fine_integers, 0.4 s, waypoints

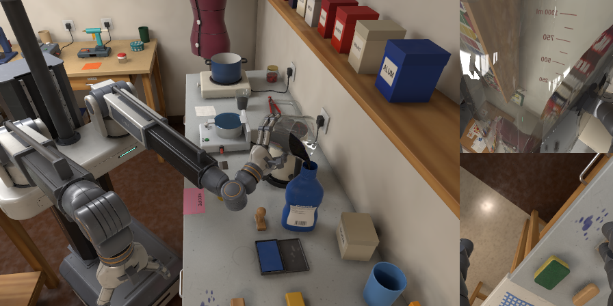R 686 -227 203, 0 0 -100, 9 100 0, 126, tips 0 -75 146, 12 74 147, -12 74 147. L 693 329 306, -1 96 28, 41 26 -87, 101, tips 0 56 146, 12 -62 148, -12 -61 147. Camera 1040 -342 826, -50 60 -62, 78 63 -1
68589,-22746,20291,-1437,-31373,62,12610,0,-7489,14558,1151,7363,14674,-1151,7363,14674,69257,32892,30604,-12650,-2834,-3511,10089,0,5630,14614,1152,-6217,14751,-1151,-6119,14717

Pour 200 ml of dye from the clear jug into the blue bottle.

68577,-22758,20298,-1415,-31364,44,12610,0,-7487,14559,1152,7361,14675,-1151,7361,14675,69312,32818,30978,-12624,-2580,-3334,8639,0,2115,14370,1151,-3271,14950,-1151,-2917,14820
